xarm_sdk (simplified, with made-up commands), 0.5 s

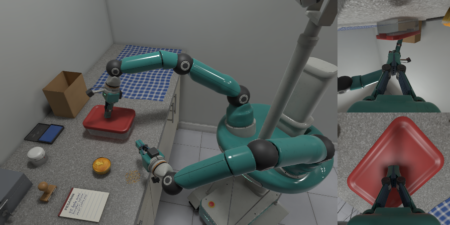R 646 -457 91, 34 0 -94, 0 -100 0, 0. L 606 -215 94, 1 -99 -14, 99 -1 14, 0. Camera 809 305 759, -41 -62 -67, -83 56 0
right.set_servo_cartesian([645.6, -457.1, 90.6, -180.0, -19.8, -0.1])
right.set_gripper_position(0)
left.set_servo_cartesian([606.1, -214.9, 94.4, 135.7, 78.6, 46.0])
left.set_gripper_position(0)

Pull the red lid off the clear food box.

right.set_servo_cartesian([612.6, -424.0, 82.7, -180.1, -20.0, -0.1])
left.set_servo_cartesian([605.8, -214.7, 94.7, 135.5, 78.6, 45.8])
left.set_gripper_position(1)
